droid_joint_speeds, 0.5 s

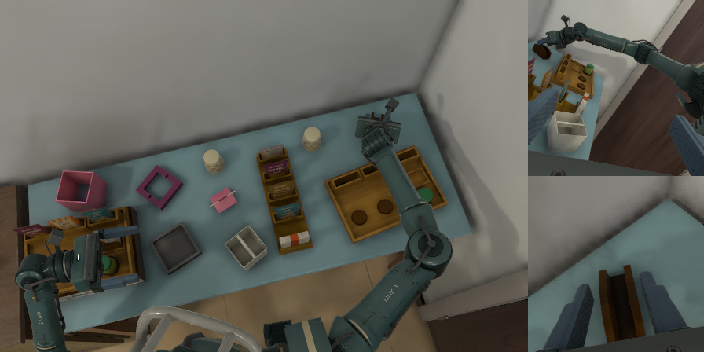R joints 76 62 -89 66 -125 41 49, 629 -563 65, 62 -32 -71, -45 -89 1, 47. L joints 22 30 0 123 -65 79 -19, 356 103 288, -3 -100 -7, -95 1 32, 110. Torso joints 399. Base. Camera 89 -195 1236, 36 -1 -93, -23 -97 -7

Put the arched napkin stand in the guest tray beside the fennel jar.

[-0.11, -0.07, -0.01, -0.10, -0.06, -0.11, 0.07, 0.63, 0.00, 0.00, 0.00, 0.00, 0.00, 0.00, 0.00, 0.00, 0.000, 0.000, 0.000, 0.000]
